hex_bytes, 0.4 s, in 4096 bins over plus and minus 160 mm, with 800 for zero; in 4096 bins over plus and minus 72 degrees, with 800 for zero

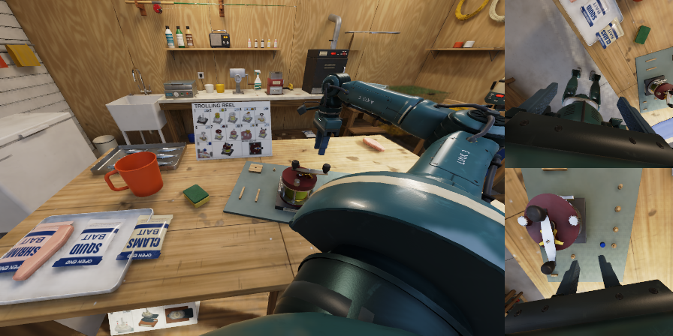R 243 291 539, 0 100 -1, 0 1 100, 36. L -251 -19 116, 0 100 0, 68 0 74, 110. Base. Head -47 35. Camera 493, 0 57 82, 100 0 0

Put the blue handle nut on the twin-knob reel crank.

6BE9E0BAA8038016D6AD2800800800800800800000800800800800800
